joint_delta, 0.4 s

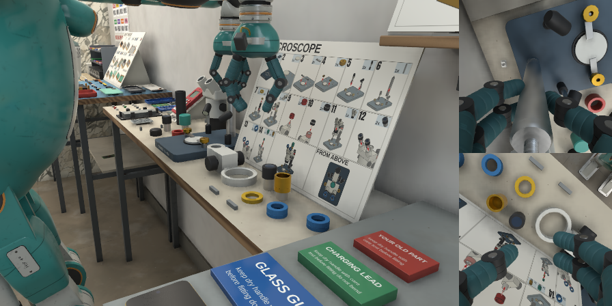R joints 54 69 -41 109 -98 97 98, 420 -306 174, -1 -1 -100, -64 77 0, 34, tips 0 -26 145, 12 25 147, -12 25 147. L joints 93 21 -77 59 -90 85 -143, 535 -6 161, -1 1 -100, -95 32 1, 13, tips 0 15 144, 12 -18 146, -12 -12 146. Torso joints 487. Base. Camera 34 -898 305, 46 83 -31, 87 -49 0

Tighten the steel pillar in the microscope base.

R499501500500500499499501t500500500i500500500m500501500 L502498499501500501463503t500502500i500497500m500499500 B500500500
